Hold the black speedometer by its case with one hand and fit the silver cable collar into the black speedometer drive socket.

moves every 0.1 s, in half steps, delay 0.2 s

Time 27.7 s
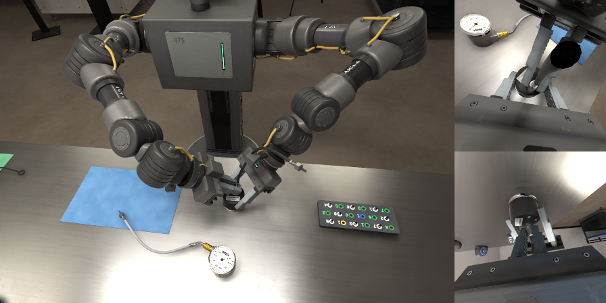C551 R500642334568572516477500597013e417582385 L496650332435570468456500590056e590577384

hold
hold
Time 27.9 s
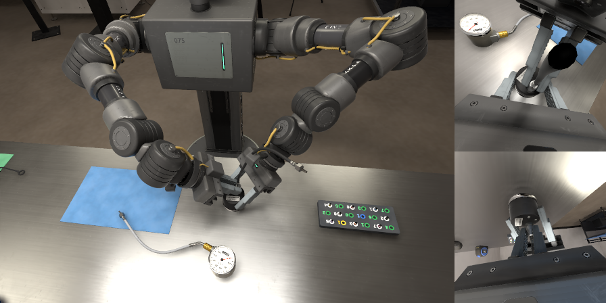C551 R500642334568572516477500597013e417581385 L496650332435569469456500590056e590577385

hold
hold
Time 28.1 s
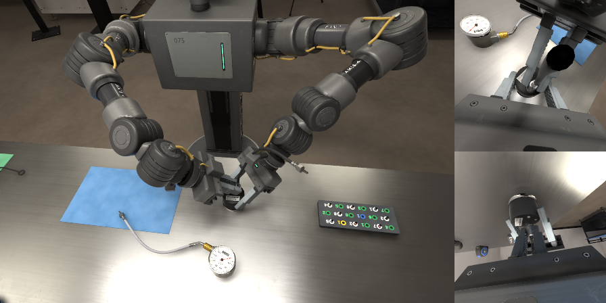C551 R500642334568572516477500597013e418581385 L496650332435569469456500590056e590577385

hold
hold
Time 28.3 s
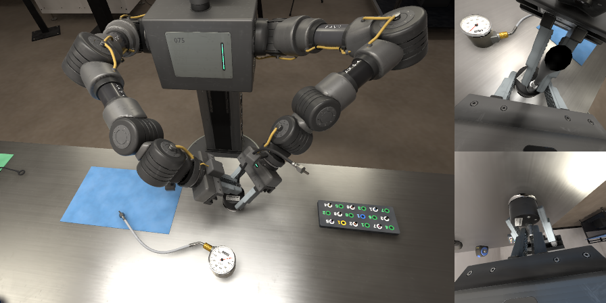C551 R500642334568572516477500597013e418581385 L496650332435569468456500590056e590577385

hold
hold
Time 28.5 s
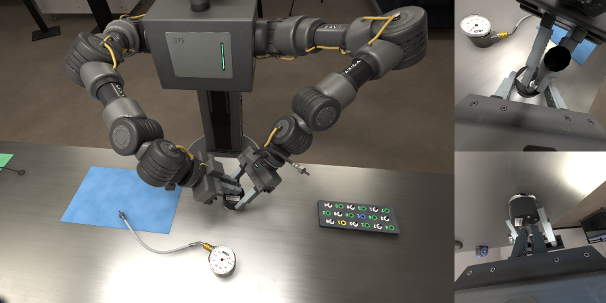C551 R500642334568572516477500597013e418581385 L496650332435569468456500590056e590577385

R500500500
R500504500500500500520 L500504500500500500523
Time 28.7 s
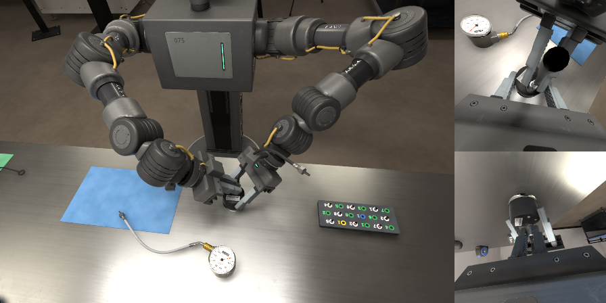C551 R500642334568572516477500597013e418581385 L496650332435569468456500590056e590577385

hold
hold
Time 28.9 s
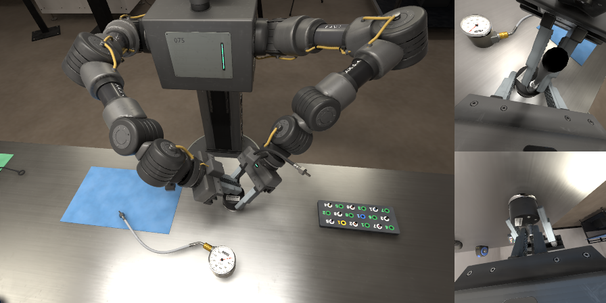C551 R500642334568572516477500597013e418581385 L496650332435569468456500590056e590577385

hold
hold
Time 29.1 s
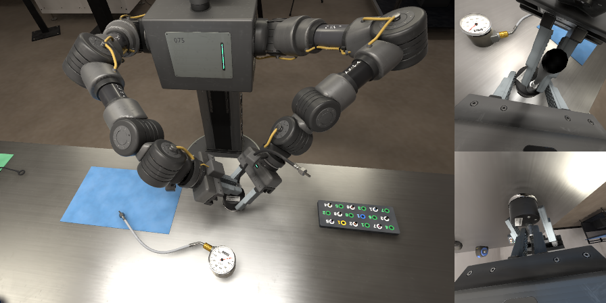C551 R500642334567572516477500597015e418581385 L496650332435569469456500590066e590577385

hold
R498500501
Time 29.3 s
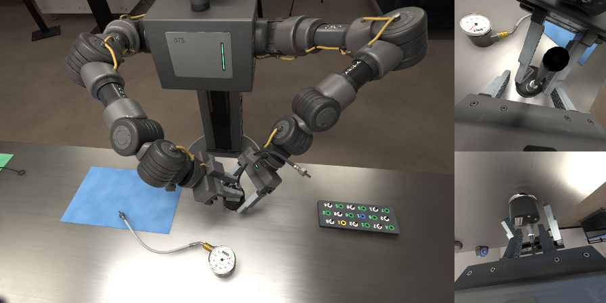C551 R500642334568572516477500597033e418581385 L496650332435569468456500590079e590577384

R493490500 L504494502
R485478497 L511484507
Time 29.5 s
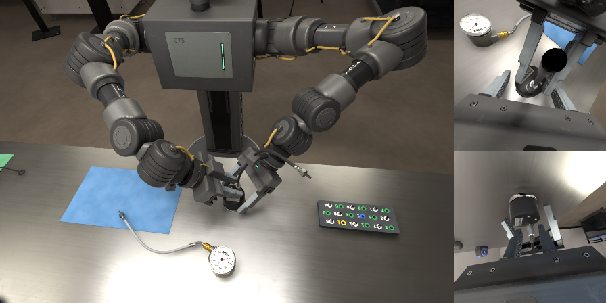C551 R500642334568572516477500597033e418581385 L496650332435569468456500590079e590577384

R471460494 L524466514
R461444493 L537450520
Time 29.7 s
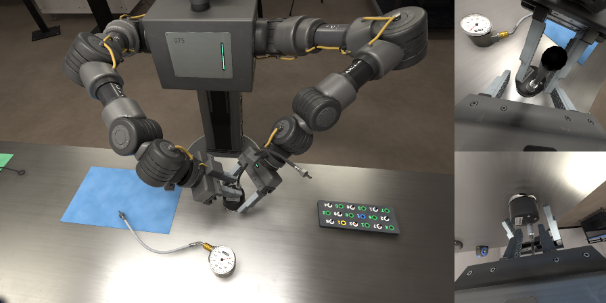C551 R499641334568572516477500597033e417581385 L496649332435569468456500590079e590577385

R453432491 L549434524
R453432491 L553430527
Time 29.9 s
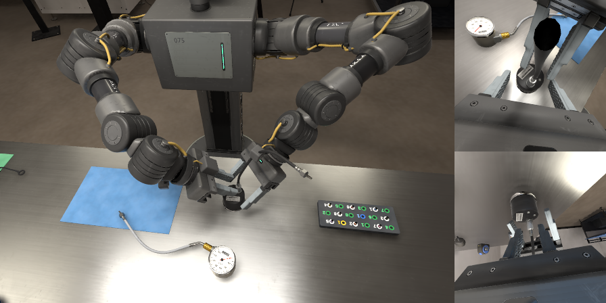C551 R496637333568572516477500597033e416579385 L499646333435569468456500590079e592575387

R463446492 L545440525
R475464494 L532458516
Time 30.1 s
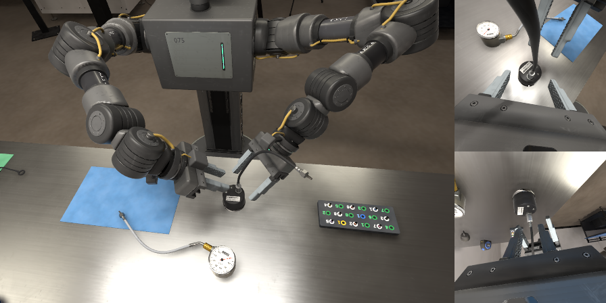C551 R491629332568572515478500597033e412575387 L504639336435569468456500590079e597573392

R488482495 L518478508
hold
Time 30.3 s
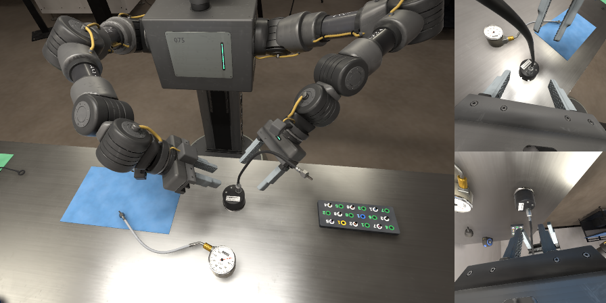C551 R488624331568572515477500597033e410573388 L509633338435569468456500590079e601571398

R500500500
hold
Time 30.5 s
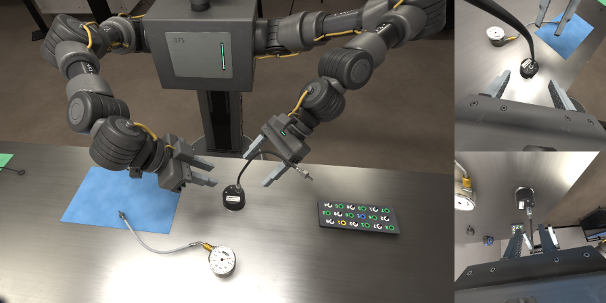C551 R486623331568572516477500597033e409572388 L510631339435569468456500590079e603570401

hold
hold
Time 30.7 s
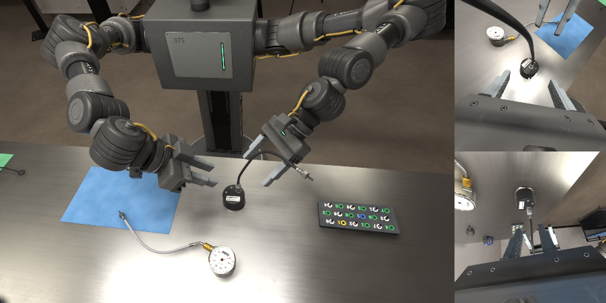C551 R486623331568572516477500597033e409572388 L510631339435569468456500590079e603570401

hold
hold
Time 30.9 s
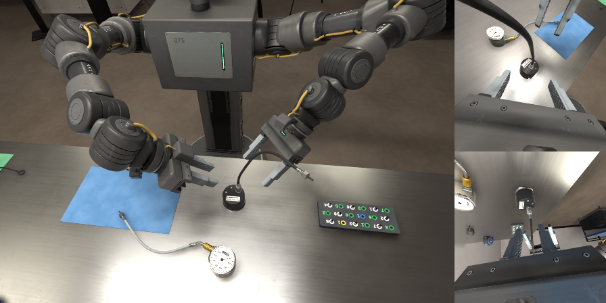C551 R486623331568572516477500597033e409572388 L510631339435569468456500590079e603570401

hold
hold
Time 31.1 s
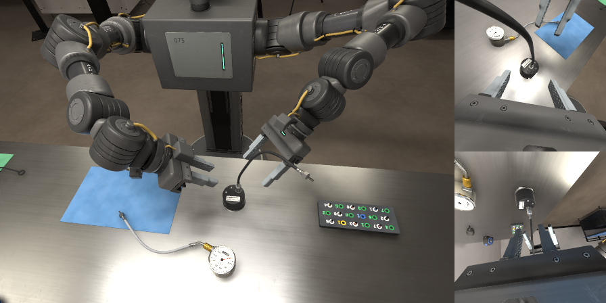C551 R486623331568572516477500597033e409572388 L510631339435569468456500590079e603570401

hold
hold
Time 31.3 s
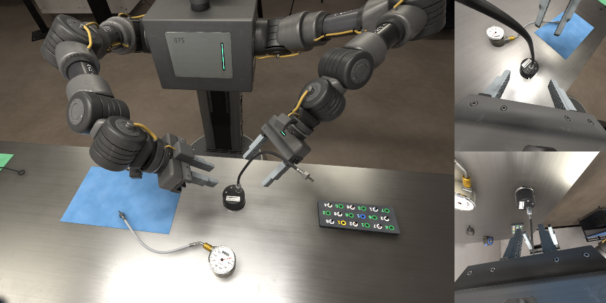C551 R486623331568572516477500597033e409572388 L510631339435569468456500590079e603570401

done
